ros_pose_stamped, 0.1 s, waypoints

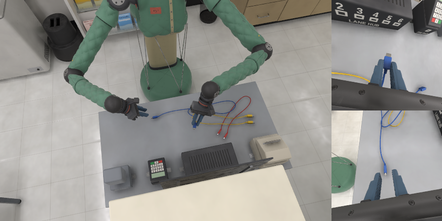R 729 -218 970, 1 65 -76, 98 14 14, 25. L 844 38 961, 44 -41 -80, -26 -91 32, 16. Base. Camera 1260 -152 2096, -42 4 -91, 19 98 -5
right_pose: {position: {x: 0.7293, y: -0.2183, z: 0.9704}, orientation: {x: -0.595, y: -0.724, z: -0.273, w: 0.216}}
right_gripper: {position: 0.0249}
left_pose: {position: {x: 0.8440, y: 0.0378, z: 0.9611}, orientation: {x: 0.944, y: -0.089, z: 0.252, w: 0.191}}
left_gripper: {position: 0.0159}
base: {forward: 0.0000, left: 0.0000, turn_left: 0.000}

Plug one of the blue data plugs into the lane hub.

right_pose: {position: {x: 0.7306, y: -0.2293, z: 0.9680}, orientation: {x: -0.623, y: -0.710, z: -0.246, w: 0.217}}
left_pose: {position: {x: 0.8547, y: 0.0460, z: 0.9545}, orientation: {x: 0.945, y: -0.072, z: 0.279, w: 0.155}}
left_gripper: {position: 0.0000}
base: {forward: 0.0001, left: 0.0002, turn_left: 0.000}
